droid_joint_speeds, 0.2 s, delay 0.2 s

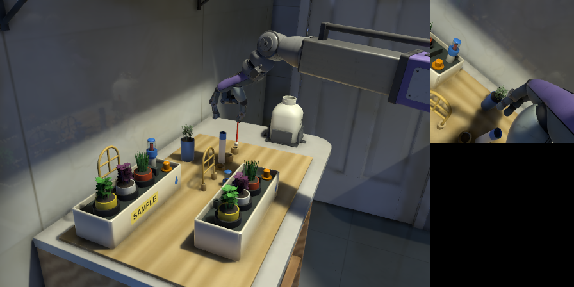R joints 3 93 195 14 -59 -24, 825 12 177, -1 1 -100, 96 29 0, 52, tips 15 14 122, 24 81 123, 7 81 123, -8 32 78, -18 32 70. Torso joints 645. Camera 230 766 519, 59 -70 -41, -75 -66 3

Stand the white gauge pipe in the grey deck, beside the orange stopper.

[0.01, -0.10, 0.006, 0.00, 0.11, -0.02, 0.43, 0.000, 0.000, 0.000, 0.000, 0.000, 0.000, 0.000, 0.000, 0.000, 0.000, 0.000, 0.000, 0.000, 0.000, 0.000, 0.000]
